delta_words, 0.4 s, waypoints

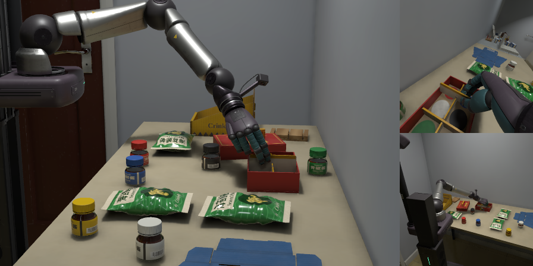R 154 391 1325, 42 90 -12, 2 -15 -99, 0, tips 15 39 124, 23 54 125, 6 51 125, -10 43 56, -22 42 50. Base. Camera 458, 0 24 97, 100 0 0

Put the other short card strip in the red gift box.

R down 22 tipaway 0t500508497i500496499m500495498r500499501l501499500 B500499500
